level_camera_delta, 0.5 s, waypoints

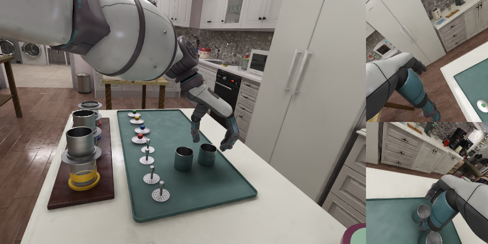R 112 269 519, 1 100 0, 97 -1 -25, 62, tips 21 17 153, 30 99 155, 5 99 154. L -183 -31 993, 0 100 0, -92 0 -38, 119, tips 22 14 152, 30 -130 154, 6 -130 154. Camera 353, 4 39 92, 99 -11 0

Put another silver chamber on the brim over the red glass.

R499536500500500500498t500500500i500498500m500498500 L500500500
